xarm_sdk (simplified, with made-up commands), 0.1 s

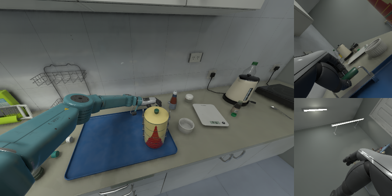R 311 -437 1048, 81 -58 6, -55 -74 39, 96, tips 15 -12 123, 21 106 124, 4 106 125. L 670 117 912, 30 -51 -81, -41 70 -59, 14, tips 15 -32 125, 21 -61 125, 4 -61 126. Base. Head 18 35. Camera 155 27 1371, 78 25 -58, 31 -95 0
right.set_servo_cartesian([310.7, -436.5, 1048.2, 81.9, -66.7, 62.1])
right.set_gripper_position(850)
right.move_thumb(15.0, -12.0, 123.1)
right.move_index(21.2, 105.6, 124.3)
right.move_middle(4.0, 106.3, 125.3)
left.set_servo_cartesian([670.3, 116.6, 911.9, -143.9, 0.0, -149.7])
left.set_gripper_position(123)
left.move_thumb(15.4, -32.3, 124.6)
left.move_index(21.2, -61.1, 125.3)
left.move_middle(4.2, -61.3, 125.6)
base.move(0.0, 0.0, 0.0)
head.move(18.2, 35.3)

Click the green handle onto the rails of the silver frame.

right.set_servo_cartesian([311.0, -436.5, 1048.1, 81.9, -66.7, 62.1])
left.set_servo_cartesian([670.4, 116.6, 911.8, -143.9, 0.0, -149.7])
left.set_gripper_position(0)
left.move_thumb(17.5, -53.1, 117.0)
left.move_index(20.4, -49.9, 120.8)
left.move_middle(4.3, -53.7, 122.7)
base.move(-0.1, 0.0, 0.0)
